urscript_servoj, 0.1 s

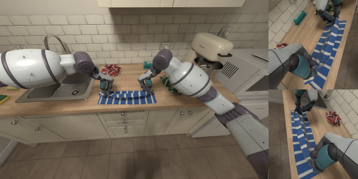R joints 71 40 -43 115 63 -95 10, 632 -133 991, -19 -18 -96, 68 69 -26, 0, tips 22 43 154, 30 63 155, 5 61 154. L joints 115 53 -100 116 78 -62 26, 638 149 992, -19 16 -97, -74 62 25, 0, tips 21 -47 154, 29 -65 156, 6 -65 155. Torso joints 483. Base. Head -5 45. Camera 195 -7 1449, 70 -6 -71, -9 -100 0
servoj([1.2307, 0.7067, -0.7506, 2.0101, 1.0997, -1.6511, 0.1741]) # right
rq_move(255) # right
set_thumb([0.022, 0.043, 0.154]) # right
set_index([0.030, 0.063, 0.155]) # right
set_middle([0.005, 0.061, 0.154]) # right
servoj([2.0061, 0.9256, -1.7396, 2.0167, 1.3655, -1.0796, 0.4498]) # left
rq_move(255) # left
set_thumb([0.021, -0.047, 0.154]) # left
set_index([0.029, -0.065, 0.156]) # left
set_middle([0.006, -0.065, 0.155]) # left
set_torso([0.483])
set_base([0.000, 0.000, 0.0000])
set_head([-0.0860, 0.7855])

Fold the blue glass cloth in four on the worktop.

servoj([1.2258, 0.7112, -0.7495, 2.0197, 1.0985, -1.6515, 0.1790]) # right
set_thumb([0.023, 0.059, 0.149]) # right
set_index([0.029, 0.053, 0.151]) # right
set_middle([0.006, 0.057, 0.152]) # right
servoj([2.0054, 0.9346, -1.7393, 2.0310, 1.3522, -1.0767, 0.4579]) # left
set_thumb([0.022, -0.063, 0.149]) # left
set_index([0.029, -0.053, 0.151]) # left
set_middle([0.006, -0.060, 0.153]) # left
set_base([0.000, 0.000, -0.0001])
